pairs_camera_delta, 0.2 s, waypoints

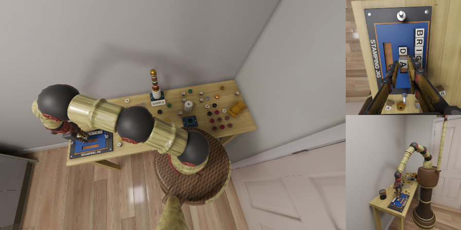R -600 157 996, 0 43 90, -20 -89 42, 21. Camera 1064, 1 -43 -90

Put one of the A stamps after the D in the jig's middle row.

position x=+0 y=+2 z=+4 grip=-8
